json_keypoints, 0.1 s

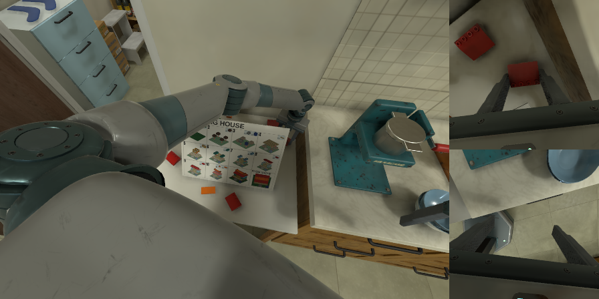R 443 -361 310, 0 0 -100, 0 -100 0, 128. L 722 89 36, 0 1 -100, 3 -100 -1, 63. Base. Head 34 58. Camera 114 35 800, 43 30 -85, 56 -83 0
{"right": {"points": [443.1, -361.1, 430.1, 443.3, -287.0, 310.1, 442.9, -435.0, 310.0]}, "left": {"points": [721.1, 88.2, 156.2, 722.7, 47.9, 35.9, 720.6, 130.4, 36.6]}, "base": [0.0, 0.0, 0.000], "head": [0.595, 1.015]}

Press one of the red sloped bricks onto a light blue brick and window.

{"right": {"points": [443.0, -360.6, 430.3, 443.2, -286.6, 310.3, 442.8, -434.6, 310.3]}, "left": {"points": [712.3, 138.3, 184.1, 714.6, 102.6, 63.9, 709.0, 175.0, 64.2]}, "base": [0.1, 0.0, 0.000]}
